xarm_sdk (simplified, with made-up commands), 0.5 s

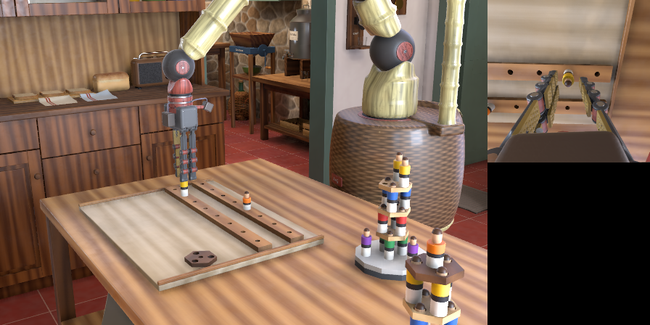R 673 31 92, 0 0 -100, 29 -96 0, 34. Base. Camera 981 1478 537, -30 -91 -28, -95 32 -2
arm.set_servo_cartesian([672.9, 31.5, 91.5, -179.8, -0.2, 16.9])
arm.set_gripper_position(220)
base.move(0.0, 0.0, 0.0)

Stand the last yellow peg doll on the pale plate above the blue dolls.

arm.set_servo_cartesian([672.7, 32.6, 66.9, -179.9, -0.1, 16.9])
arm.set_gripper_position(1)
base.move(0.2, 0.1, 0.0)
